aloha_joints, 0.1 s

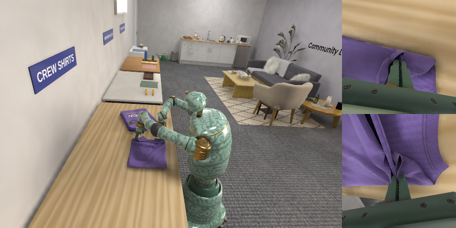R joints 104 49 -94 132 115 -81 96, 398 -109 832, -6 33 -94, 15 -93 -33, 3. L joints 113 -17 -109 52 122 -106 109, 601 -66 834, 24 28 -93, 16 -96 -25, 4. Torso joints 181. Base. Camera 286 1211 1781, 4 -89 -46, -99 -9 9
[1.967, -0.301, -1.904, 0.900, 2.134, -1.853, 1.908, 0.03, 1.814, 0.855, -1.634, 2.300, 2.002, -1.419, 1.671, 0.03, 0.181, 0.000, 0.000, 0.000]

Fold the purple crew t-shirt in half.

[1.941, -0.339, -1.915, 0.849, 2.108, -1.844, 1.895, 0.00, 1.778, 0.895, -1.632, 2.295, 1.987, -1.397, 1.613, 0.00, 0.181, 0.000, 0.000, 0.000]
